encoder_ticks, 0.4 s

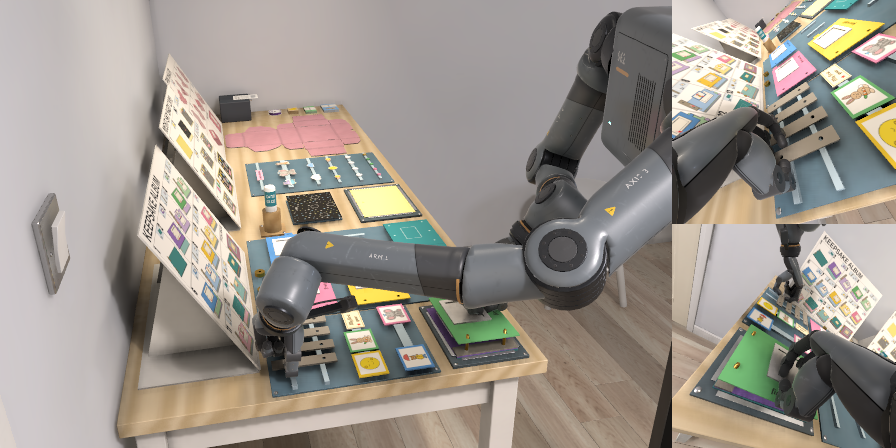R joints 16 23 -80 118 -23 -90 81, 346 56 31, 9 1 -100, 99 8 9, 0, tips 17 36 108, 25 54 110, 6 45 64, -14 43 56. L joints 44 31 -35 59 77 -62 -53, 671 179 7, 0 0 -100, -41 91 0, 7, tips 17 -30 108, 25 -62 109, 6 -44 75, -13 -40 67. Torso joints 690. Base. Camera 515 1028 649, 7 -90 -42, -100 -6 -3
2225,2310,1132,3390,1786,1021,2968,0,17,36,108,25,54,110,6,45,64,-14,43,56,2549,2400,1655,2719,2925,1342,1443,7,17,-30,108,25,-62,109,6,-44,75,-13,-40,67,690,0,0,2048

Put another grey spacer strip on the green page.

2226,2317,1121,3364,1782,1048,2991,0,22,57,96,23,35,95,6,45,64,-14,43,56,2549,2398,1654,2716,2925,1343,1441,0,20,-44,100,24,-47,100,6,-44,72,-13,-40,64,691,0,0,2048
